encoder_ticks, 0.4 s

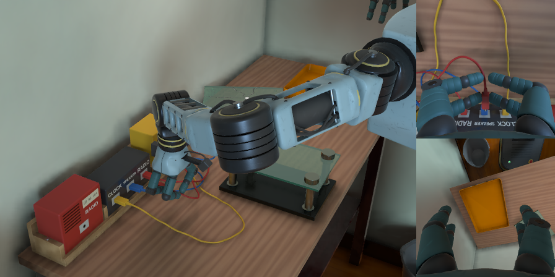R joints 122 88 -98 116 -78 111 120, 363 -393 1078, 0 0 -100, 0 100 0, 112, tips 19 -66 131, 19 66 131, -19 66 131, -19 -66 131. L joints 96 88 -114 112 -98 71 131, 389 409 847, 3 0 -100, -26 97 -1, 6, tips 19 11 109, 19 -11 109, -19 -12 109, -19 11 109. Torso joints 682. Base. Camera -352 1058 1599, 60 -61 -52, -71 -70 1
3434,3054,932,3372,1158,3308,3414,112,19,-66,131,19,66,131,-19,66,131,-19,-66,131,3135,3050,747,3326,934,2852,3534,6,19,11,109,19,-11,109,-19,-12,109,-19,11,109,682,0,0,2048

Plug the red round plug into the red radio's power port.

3434,3053,931,3370,1158,3307,3414,112,19,-66,131,19,66,131,-19,66,131,-19,-66,131,3110,3123,772,3161,995,2856,3280,6,19,11,109,19,-11,109,-19,2,99,-19,-3,99,682,0,0,2048
